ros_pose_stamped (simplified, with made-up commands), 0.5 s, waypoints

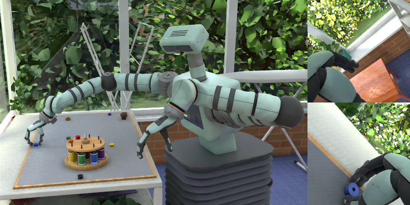R 728 -376 23, 0 -1 -100, 96 -26 1, 24, tips 12 21 104, 20 58 105, 6 58 105. L 453 359 213, 0 0 -100, -100 0 0, 81, tips 13 10 103, 18 -89 104, 3 -90 105. Base. Camera 871 1299 634, -39 -89 -25, -92 40 0
right_pose: {position: {x: 0.7277, y: -0.3761, z: 0.0233}, orientation: {x: 0.795, y: 0.606, z: 0.000, w: 0.004}}
right_gripper: {position: 0.0243}
right_thumb: {thumb_x: 0.0125, thumb_y: 0.0210, thumb_z: 0.1041}
right_index: {index_x: 0.0199, index_y: 0.0577, index_z: 0.1055}
right_middle: {middle_x: 0.0057, middle_y: 0.0581, middle_z: 0.1051}
left_pose: {position: {x: 0.4526, y: 0.3589, z: 0.2125}, orientation: {x: -0.707, y: 0.707, z: 0.001, w: 0.001}}
left_gripper: {position: 0.0806}
left_thumb: {thumb_x: 0.0127, thumb_y: 0.0103, thumb_z: 0.1033}
left_index: {index_x: 0.0178, index_y: -0.0890, index_z: 0.1043}
left_middle: {middle_x: 0.0034, middle_y: -0.0895, middle_z: 0.1053}
base: {forward: 0.0000, left: 0.0000, turn_left: 0.000}

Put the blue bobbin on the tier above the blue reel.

right_pose: {position: {x: 0.7274, y: -0.3760, z: 0.0221}, orientation: {x: 0.795, y: 0.606, z: 0.000, w: 0.004}}
right_gripper: {position: 0.0112}
right_thumb: {thumb_x: 0.0126, thumb_y: 0.0243, thumb_z: 0.1042}
right_index: {index_x: 0.0199, index_y: 0.0492, index_z: 0.1055}
right_middle: {middle_x: 0.0057, middle_y: 0.0490, middle_z: 0.1052}
left_pose: {position: {x: 0.4522, y: 0.3590, z: 0.2122}, orientation: {x: -0.707, y: 0.707, z: 0.001, w: 0.001}}
base: {forward: -0.0001, left: 0.0000, turn_left: 0.000}
